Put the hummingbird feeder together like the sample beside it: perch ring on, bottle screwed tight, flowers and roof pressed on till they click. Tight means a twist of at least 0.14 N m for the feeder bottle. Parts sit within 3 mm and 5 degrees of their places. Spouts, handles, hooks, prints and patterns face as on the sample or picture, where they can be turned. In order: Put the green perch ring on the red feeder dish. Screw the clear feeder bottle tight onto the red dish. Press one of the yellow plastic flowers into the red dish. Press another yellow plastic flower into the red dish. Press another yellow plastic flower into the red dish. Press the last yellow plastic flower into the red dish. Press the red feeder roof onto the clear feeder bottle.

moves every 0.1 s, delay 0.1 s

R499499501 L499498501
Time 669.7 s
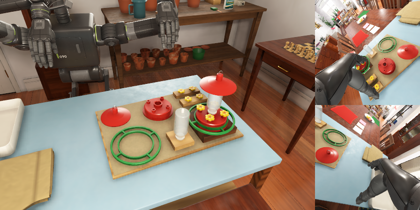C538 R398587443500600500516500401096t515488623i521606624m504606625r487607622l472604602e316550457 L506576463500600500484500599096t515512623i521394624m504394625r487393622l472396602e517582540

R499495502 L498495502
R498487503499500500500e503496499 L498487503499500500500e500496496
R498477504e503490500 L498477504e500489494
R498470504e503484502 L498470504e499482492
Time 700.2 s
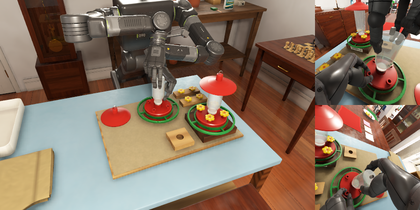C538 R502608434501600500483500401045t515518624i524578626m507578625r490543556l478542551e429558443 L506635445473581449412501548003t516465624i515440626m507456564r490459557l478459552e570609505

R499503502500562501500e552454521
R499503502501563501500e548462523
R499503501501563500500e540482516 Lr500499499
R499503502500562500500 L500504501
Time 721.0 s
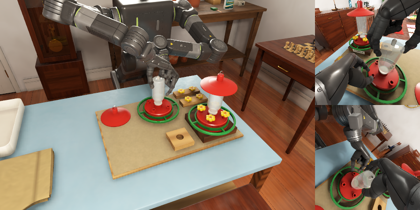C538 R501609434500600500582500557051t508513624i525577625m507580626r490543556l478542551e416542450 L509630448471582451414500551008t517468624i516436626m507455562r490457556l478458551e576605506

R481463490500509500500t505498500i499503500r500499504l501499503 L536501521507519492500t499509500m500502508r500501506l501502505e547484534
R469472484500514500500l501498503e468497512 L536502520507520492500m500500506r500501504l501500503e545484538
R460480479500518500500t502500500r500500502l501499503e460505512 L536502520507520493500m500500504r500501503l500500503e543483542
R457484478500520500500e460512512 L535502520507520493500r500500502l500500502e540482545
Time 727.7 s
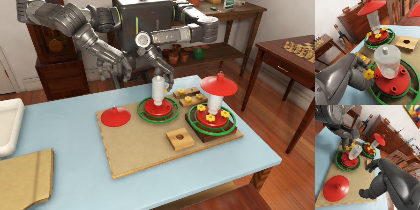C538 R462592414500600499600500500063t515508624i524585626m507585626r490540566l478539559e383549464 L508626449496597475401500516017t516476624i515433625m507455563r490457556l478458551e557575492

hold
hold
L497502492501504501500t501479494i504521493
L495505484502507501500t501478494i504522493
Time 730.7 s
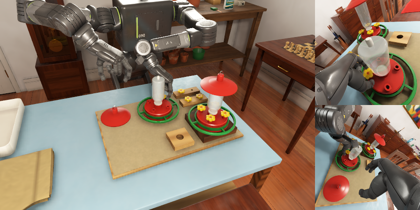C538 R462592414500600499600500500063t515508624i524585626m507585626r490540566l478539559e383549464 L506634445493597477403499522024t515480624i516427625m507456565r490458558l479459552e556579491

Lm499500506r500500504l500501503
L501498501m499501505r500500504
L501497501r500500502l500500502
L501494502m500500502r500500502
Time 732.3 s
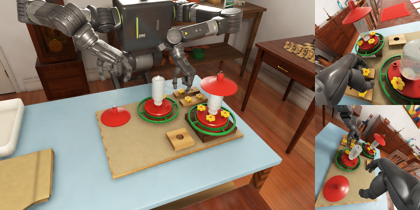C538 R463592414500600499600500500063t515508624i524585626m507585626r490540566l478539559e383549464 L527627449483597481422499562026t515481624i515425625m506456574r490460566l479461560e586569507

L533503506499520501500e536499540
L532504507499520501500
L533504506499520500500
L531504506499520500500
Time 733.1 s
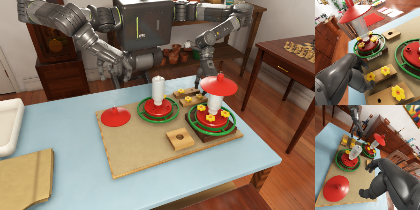C538 R463592414500600499600500500063t515508624i524585626m507585626r490540566l478539559e383549464 L550630453476596490463500593026t515481624i515425625m506456574r490460566l479461560e609570535

hold
hold
L499507501501500500500
L499515502e498505496
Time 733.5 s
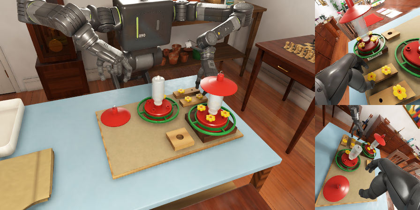C538 R462592414500600499600500500063t515508624i524585626m507585626r490540566l478539559e383549464 L550630453476596490463501593026t515481624i515425625m506456574r490460566l479461560e609570536

L500519502
L500516501
L501511501
L500504501
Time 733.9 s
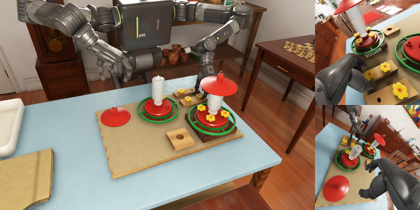C538 R463592414500600499600500500063t515508624i524585626m507585626r490540566l478539559e383549464 L550637453476597491463499593026t515481624i515425625m506456574r490460566l479461560e609573535

hold
hold
L501498502t499498501i500503500
Lt499496501i500505500
Lt500496500i500506500
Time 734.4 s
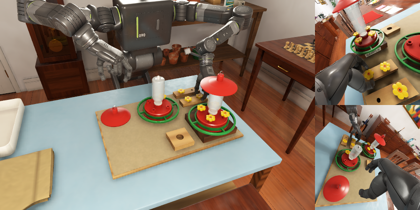C538 R463592414500600499600500500063t515508624i524585626m507585626r490540566l478539559e383549464 L550638453476597491463500593026t515481624i515425626m506456574r490460566l479461560e609574535

Lt500494500i500506500
Lt500495500i500506500
Lt500499500i500502500
Lt501492498i501510498m500500499r500500499l500500499
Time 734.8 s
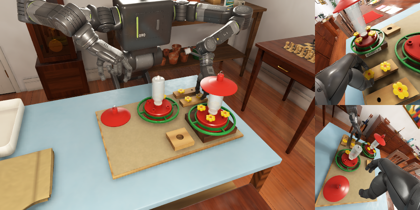C538 R463592414500600499600500500063t515508624i524585626m507585626r490540566l478539559e383549464 L550638454476597491463500593018t515476625i515430626m506456574r490460566l479461560e609574535

L501498501t502483495i503518494m500500497r500500497l500500497
L501492501t502477493i503523492l501500497
L500483500500501500500m500500497r500500497
L495474498500504500500t502476493i503522493m500500497r500500497l501499497
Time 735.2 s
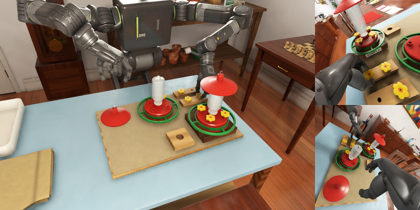C538 R463592414500600499600500500063t515508624i524585626m507585626r490540566l478539559e383549464 L551637454476597491463500593016t515476624i515433625m506456572r490460564l479461558e609573536

L490471494500508500500m500500497r500500497
L483479489500514500500m500500497r500500497l500500498e494485489
L478489484500519500500m500500497r500500497l500500498
L475497482500521500500
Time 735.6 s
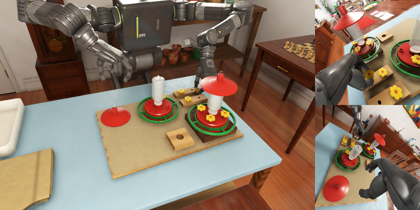C538 R463592414500600499600500500063t515508624i524585626m507585626r490540566l478539559e383549464 L546628451475597494476499597016t515475624i515433625m506456567r490460560l479461554e608568534

L475498481500522500500t501477493m500500497r500499498l500499498
L474498482500522501500
L474497482500522501500
L474497482499521501500m500499498r499499499l500499499
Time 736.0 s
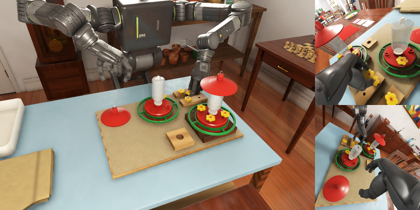C538 R463592414500600499600500500063t515508624i524585626m507585626r490540566l478539559e383549464 L537627444474597501501499600016t515475624i515433625m506456564r491459558l479460552e603567526

L475498482499522500500e482503476
L475498483499522500500
L474497482499522500500r500499499l500499499
L474498483499522500500
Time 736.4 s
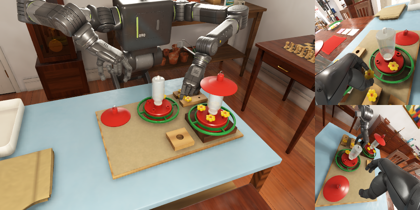C538 R462592414500600499600500500063t515508624i524585626m507585626r490540566l478539559e383549464 L526626436475596509533499595017t515475624i515433625m506455562r490458557l478459551e596568517

L475498483500522500500
L476498483500521500500
L479498485499518500500
L486498491499511500500
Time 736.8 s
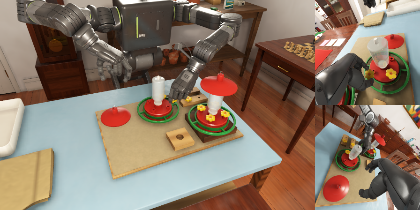C538 R462592414500600499600500500063t515508624i524585626m507585626r490540566l478539559e383549464 L517626431478596516555499584017t515475624i515433625m506455562r490458556l478458551e587575507

hold
hold
L502499502
hold
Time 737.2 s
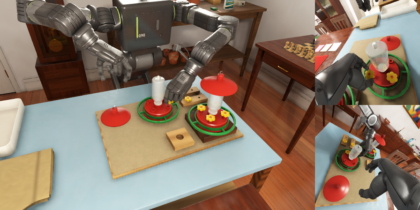C538 R463592414500600499600500500063t515508624i524585626m507585626r490540566l478539559e383549464 L514626428480596517563499578017t515475624i515433625m506455562r490458556l478458551e582577503

hold
L497503502500504500500
L494505503500508500500
L494506503500508501500
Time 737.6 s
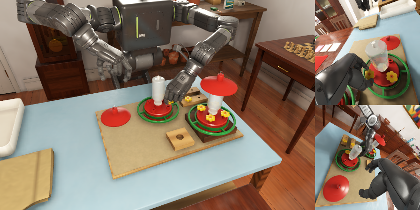C538 R462592414500600499600500500063t515508624i524585626m507585626r490540566l478539559e383549464 L513627428481597518565499576017t515475624i515433625m506455562r490458556l478458551e582577503

L497503502
L500503502
L500503502
L500506502
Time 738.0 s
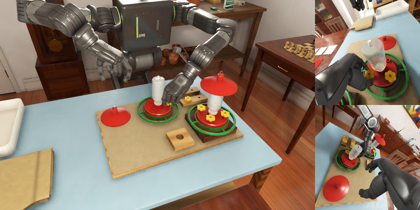C538 R462592414500600499600500500063t515508624i524585626m507585626r490540566l478539559e383549464 L512629429481596519569500573017t515475624i515433625m506455562r490458556l478458551e580580502

L501508501
L501509501
L501509501e499501499
L500510501e498501498
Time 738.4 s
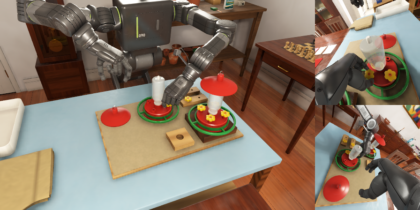C538 R462592414500600499600500500063t515508624i524585626m507585626r490540566l478539559e383549464 L512631429481596518569500573017t515475624i515433625m506455562r490458556l478458551e580581502

L500511501t499477493i504523493r500499500e498503499
L500508502e498505499
hold
L500505502501500499500
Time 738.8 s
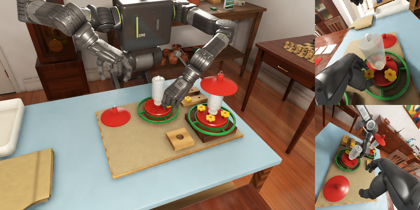C538 R463591414500600499600500500063t515508624i524585626m507585626r490540566l478539559e383549464 L512632429480596518569500573017t516476624i515433625m506455562r490457556l478458551e580581502

L500503502
hold
hold
hold
Ri499501500
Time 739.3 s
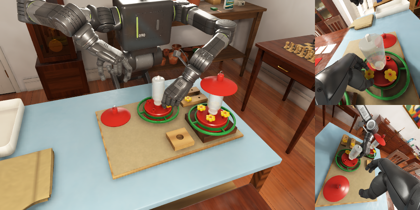C538 R463592414500600499600500500063t515508624i524585626m507585626r490540566l478539559e383549464 L512632429481596519569499573017t515476624i515433625m506455562r490457556l478458551e579581502

Rt500495501i497506501m499488496
Rt500488500i495513500m498470481
Rt500483499i493516498m499464463
Rt500486498i494513497m501474461
Rm501489474
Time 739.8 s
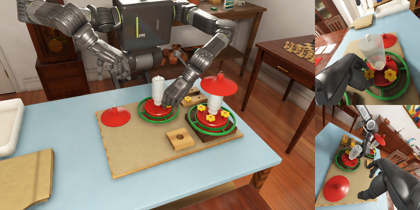C538 R462592414500600499600500500064t515499625i520596626m505561612r490540566l478539559e383549464 L512632429481596519569500573017t515476624i515433625m506455562r490457556l478458551e579581502

hold
Rm500499494
Rm500500495
hold
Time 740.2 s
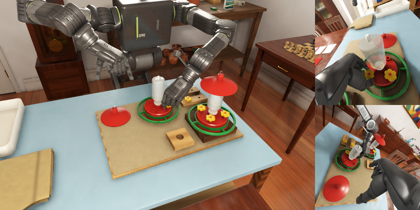C538 R462592414500600499600500500071t515488623i515606623m506543578r490540566l478539559e383549464 L512632429481596519569500573017t515476624i515433625m506455562r490457556l478458551e579581502

hold
hold
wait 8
R507499511501497501500t501510502i500489502 Lt500486497i502513497
R515498523502494501500t501515502i500483502 Lt500498500i500502500
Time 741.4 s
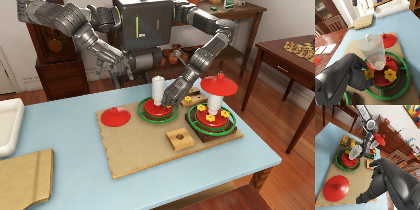C538 R463592414500600499600500500071t515489623i515605624m506544574r490540566l478539559e383549464 L512632429481596519569500573017t515476624i515433625m506455562r490457556l478458551e580581502

R525498536503490501500t500515501i500484501 L501502502t500501500i500499500
R530498544504487502500t500511500i500487500 L501500502t500501500i500499500
R533498549504485502500t500510500i500488500 L501494502t500502500i500499500
R533499550504485502500t500512500i500489500 L503487502t500502500i500498500
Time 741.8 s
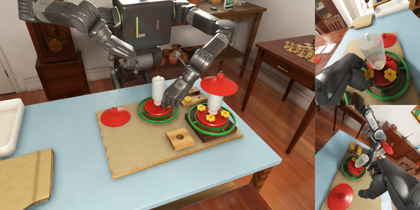C538 R472591427497600503599502514042t515507625i515584625m506543574r490540566l478539559e385547463 L512633429481596519569499573020t515478624i515431626m506455562r490457556l478458551e580581502

R535503548504485502500t500510500i500495500 L510476505t500505500i500494500m500501503r500501502l500501502
R538508545505484502500t500500499i500498500 L517467511499499500500t500503500i500494500m500501506r500503504l500501503
R541515540505484502500t500505499i500491499m500500499r500500499l501500499e536491483 L527467523499498500500i500496500m500500507r500502506l501502506
R543520535505484502500t500502500i500498500m500500501r500500501l501500500 L535473535499498499500i500499500m500500506r500501504l501501503e538482532
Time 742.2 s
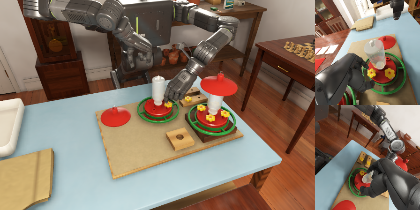C538 R483593443494600507595504531029t515516624i515577625m506543574r490540566l478539559e393543458 L515625430481596519568499573026t515481625i515426626m506456565r490459558l478459552e583577504

R543526529505485502500t500506500i500495500m501500500r500501500 L540478543499498499500m500500506l500500502e541484539
R543531524505485501500t500501500i500503500m500500501r500500501 L540478545499498499500r500500502l500500502e539486544
R543535519504485501500 L540479545500497499500r500501503e535489545
R543537516504485501500 L540479544500497499500r500500502e532491548
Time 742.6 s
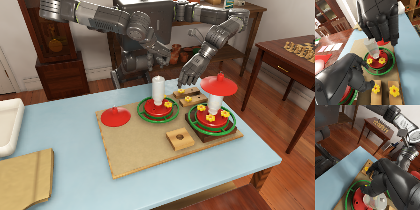C538 R502604455489599513585503552024t515520624i515573625m506543574r490540566l479539559e411543451 L531615446482597516566500575027t515482624i515424626m506456574r490460563l478460557e598571518

R542538514504485502500 L541479542500498499500r500500502l500500501e528492549
R541538514504486501500 L541478541499498499500l500500501
R541537514504486501500 L542478539499498499500
R539536514503487501500 L543480539500498499500
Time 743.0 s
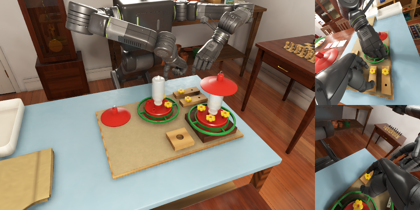C538 R516617460484598515575502567025t515519624i515575625m506543575r490540566l479539559e434551444 L545608460483597514563500577027t515482624i515424626m506456574r490460565l478460558e609568537

R533530511503489501500 L544479537500498499500l501501501
R524522508502492501500 L545479535500498499500e510497547
R513511504501495500500 L546478534499497499500e507497546
R504504502 L546478533e504497542
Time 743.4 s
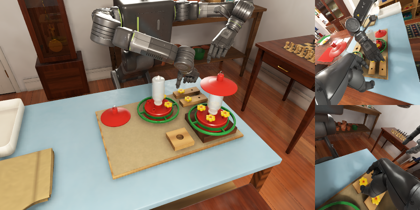C538 R530630464479596517563500578025t515519624i515575625m506543575r490540566l479539559e453561444 L565600475483598512560500580027t515482624i515424626m506456574r490460566l479461559e615567556

L547479532500498498500
L547478531500498498500
L548479531500497498500
L547479530499497499500
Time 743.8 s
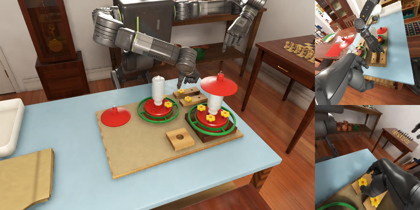C538 R530630464479596516562500578025t515519624i515575625m506543575r490540566l479539559e455562445 L583592487485598511558500582027t515482624i515424626m506456574r490460566l479461559e616567572

L539483525
L528487519500499499500
L515492510
hold
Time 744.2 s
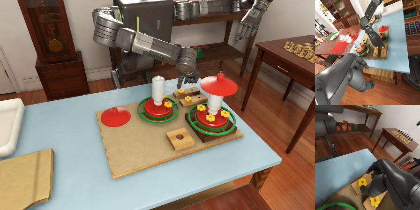C538 R531630464479597516562500578025t515519624i515575625m506543575r490540566l479539559e455562445 L597587495485598509556501583027t515482624i515424626m506456574r490460566l479461559e616568581

R498499501
hold
hold
hold
